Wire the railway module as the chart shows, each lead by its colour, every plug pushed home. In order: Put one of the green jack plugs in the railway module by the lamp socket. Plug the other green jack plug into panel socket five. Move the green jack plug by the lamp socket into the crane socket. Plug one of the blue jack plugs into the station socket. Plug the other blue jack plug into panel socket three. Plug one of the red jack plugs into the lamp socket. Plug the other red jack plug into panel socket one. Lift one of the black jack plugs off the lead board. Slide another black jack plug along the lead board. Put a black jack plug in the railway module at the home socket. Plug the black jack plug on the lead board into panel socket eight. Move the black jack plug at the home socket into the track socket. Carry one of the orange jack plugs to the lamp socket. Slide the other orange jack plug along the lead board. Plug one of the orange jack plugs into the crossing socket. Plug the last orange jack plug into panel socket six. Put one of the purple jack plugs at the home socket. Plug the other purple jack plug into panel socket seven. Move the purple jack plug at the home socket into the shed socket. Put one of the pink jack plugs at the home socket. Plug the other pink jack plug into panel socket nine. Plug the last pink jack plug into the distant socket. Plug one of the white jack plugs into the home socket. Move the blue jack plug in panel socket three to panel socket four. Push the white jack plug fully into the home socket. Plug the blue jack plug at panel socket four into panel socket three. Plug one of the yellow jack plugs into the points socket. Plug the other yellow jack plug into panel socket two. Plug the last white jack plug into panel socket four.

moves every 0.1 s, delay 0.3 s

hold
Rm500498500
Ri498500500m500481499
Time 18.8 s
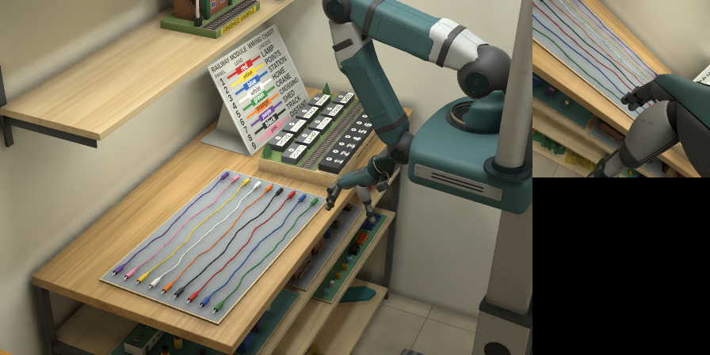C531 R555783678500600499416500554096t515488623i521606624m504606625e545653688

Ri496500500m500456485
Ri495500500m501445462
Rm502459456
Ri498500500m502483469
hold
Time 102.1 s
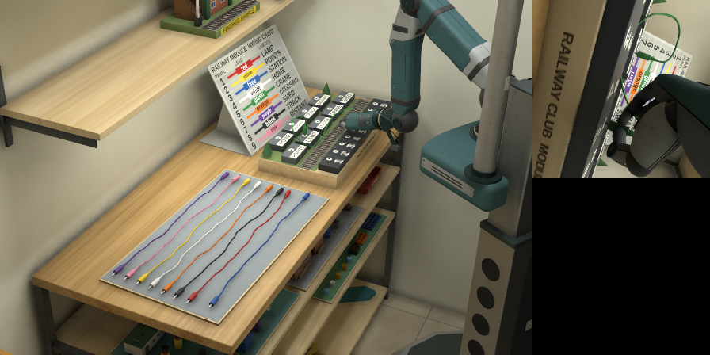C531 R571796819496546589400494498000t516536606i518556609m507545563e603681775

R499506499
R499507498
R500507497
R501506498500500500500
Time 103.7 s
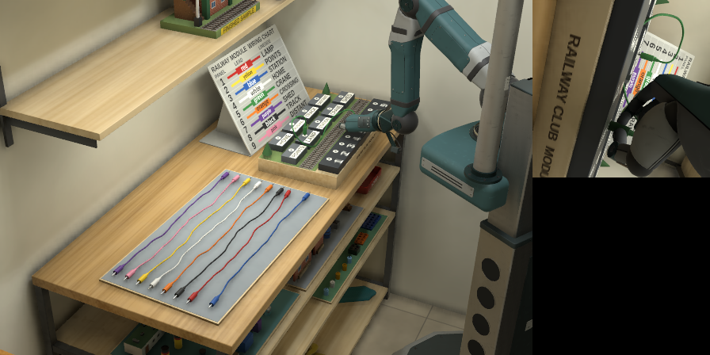C531 R571797819496547588400494498000t516536606i518556609m507545563e602682776

R500500499t500499500i500501500
R501499498t500496501i500503500
R501494495500499500500t500495501i500505500
R501487491t500492501i499510499m500499505
R500481486500498500500t501496499i499507499m500500506
R500476483500497500500t501499499i499503499m500500506
R500467479500497500500m500500506
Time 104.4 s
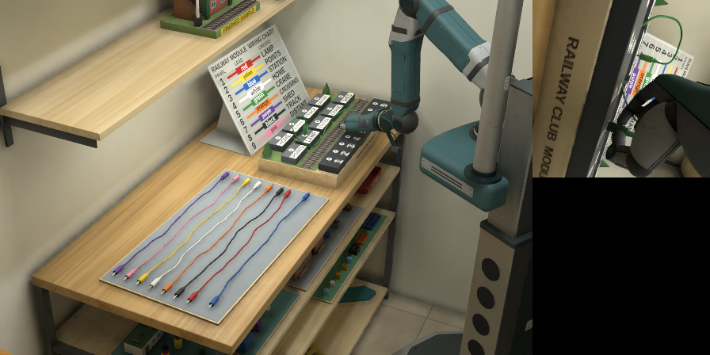C531 R571796818495547588400495497006t516531607i518560609m507544563e603679774

R500460476498497501500m500499505
R497465480493500505500t501500500
R493475489487504509500
R491484497482507513500
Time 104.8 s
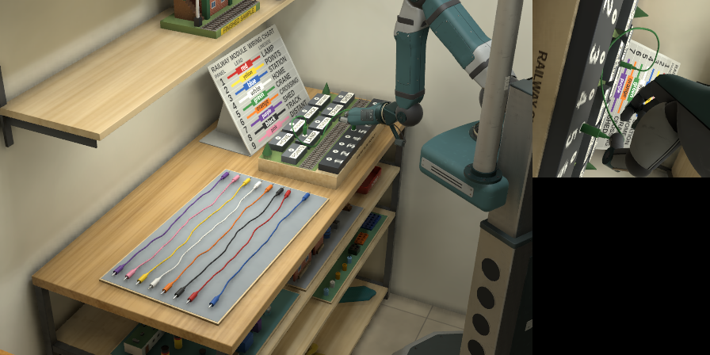C531 R571784810491547588400494493011t517529607i517565608m507544572e608666764

R491489500479510515500
R490492502476512516500
R488494504475514517500
R488496506475515517500
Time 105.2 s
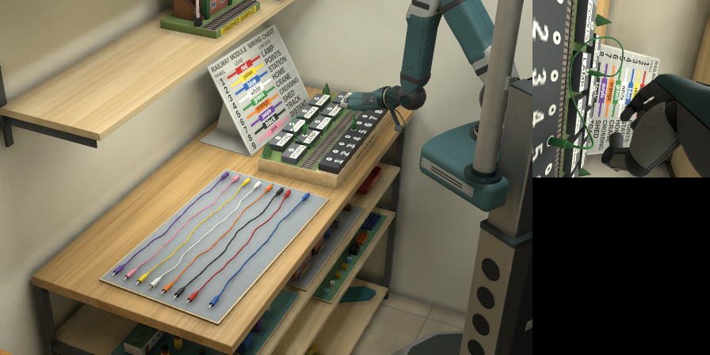C531 R569775806489562577402479502010t518529607i517565608m507543574e616657756

R488497506476515517500
R488498506476516517500
R488499507476516517500
R488499507476517517500
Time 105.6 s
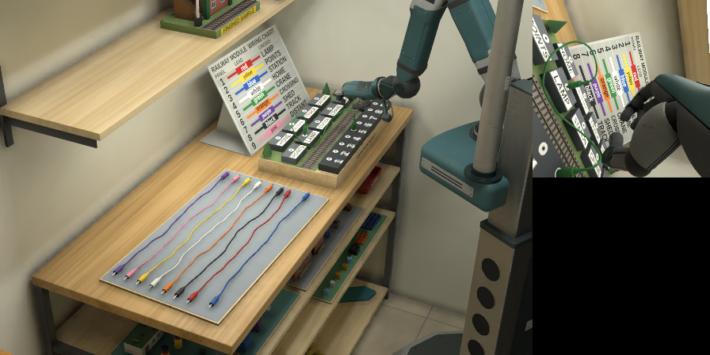C531 R563773807483585551415461536010t518529607i517565608m507543574e619655754

R488499507476517517500
R488500507477517517500
R488501506477518517500
R487502506477518517500
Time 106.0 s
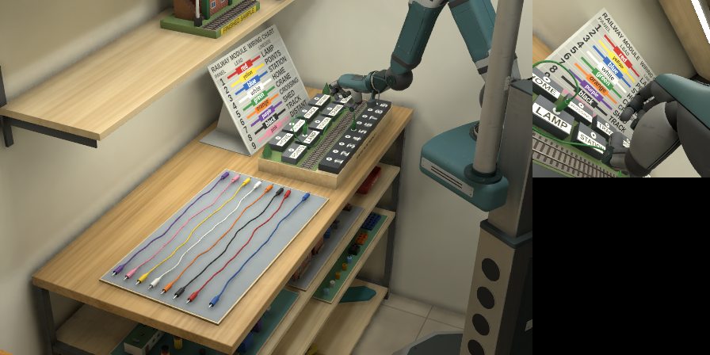C531 R557773809470592525438461568010t518529607i517565608m507543574e619655754

R486503506477518516500
R486507505479516515500
R486510505482514513500
R486516503486511510500
